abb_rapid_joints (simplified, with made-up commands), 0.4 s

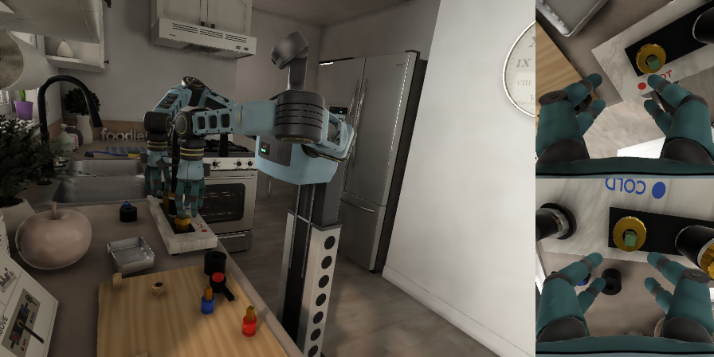R joints 121 36 -128 106 -70 67 143, 462 -160 107, 1 0 -100, -7 100 -1, 52, tips 18 -34 131, 19 34 131, -19 34 131, -19 -34 131. L joints 106 33 -105 108 -79 81 -49, 429 83 127, 0 0 -100, -52 -85 0, 53, tips 18 34 131, 19 -35 131, -19 -34 131, -19 34 131. Torso joints 754. Base. Camera 677 818 412, -54 -81 -24, -84 53 9
T_ROB_R: MoveAbsJ [121.3,36.5,-128.2,105.7,-70.1,67.0,142.6], v10, fine, tool0;
T_ROB_R: g_MoveTo 52.0;
T_ROB_R: Set_thumb [18.2,-33.9,131.5];
T_ROB_R: Set_index [18.6,34.3,131.0];
T_ROB_R: Set_middle [-18.6,34.2,131.1];
T_ROB_R: Set_ring [-18.6,-34.3,131.1];
T_ROB_L: MoveAbsJ [106.1,32.7,-104.7,107.7,-78.8,80.5,-49.1], v10, fine, tool0;
T_ROB_L: g_MoveTo 52.7;
T_ROB_L: Set_thumb [18.2,34.3,130.7];
T_ROB_L: Set_index [18.6,-34.6,130.8];
T_ROB_L: Set_middle [-18.6,-33.8,130.7];
T_ROB_L: Set_ring [-18.6,34.0,130.8];
Set_torso [753.8];
Set_base [0.0,0.0,0.0];

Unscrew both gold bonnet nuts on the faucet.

T_ROB_R: MoveAbsJ [126.9,39.2,-129.9,115.0,-69.5,66.5,163.9], v100, fine, tool0;
T_ROB_R: g_MoveTo 52.3;
T_ROB_R: Set_index [18.6,34.2,131.0];
T_ROB_R: Set_middle [-18.6,33.9,131.1];
T_ROB_L: MoveAbsJ [104.1,22.7,-103.3,100.4,-78.7,80.0,-73.8], v150, fine, tool0;
T_ROB_L: g_MoveTo 53.2;
T_ROB_L: Set_thumb [18.2,34.5,130.7];
T_ROB_L: Set_index [18.6,-34.5,130.9];
T_ROB_L: Set_middle [-18.6,-34.0,130.7];
T_ROB_L: Set_ring [-18.6,34.2,130.8];
Set_torso [752.6];
